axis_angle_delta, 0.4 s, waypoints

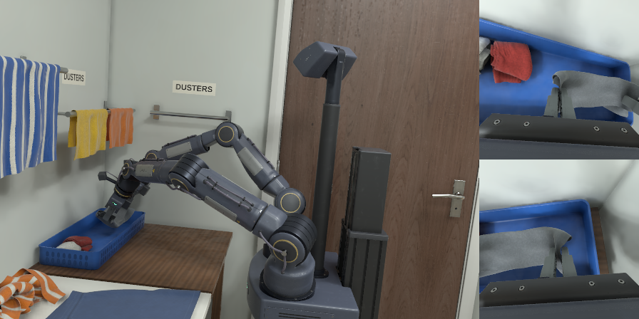R 702 -311 102, 51 4 -86, 0 -100 -4, 9. L 701 -131 102, 51 -27 -82, 1 -95 32, 4. Base. Camera 131 1373 552, 8 -99 -13, -99 -9 8

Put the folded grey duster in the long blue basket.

right position: 3.2 -0.3 -2.2; rotation: -0.19 -0.98 0.02 0.5; gripper: 0.0
left position: 3.2 -0.3 -2.2; rotation: -0.29 -0.90 0.33 0.5; gripper: 0.0
base: 0.0 0.0 0.0
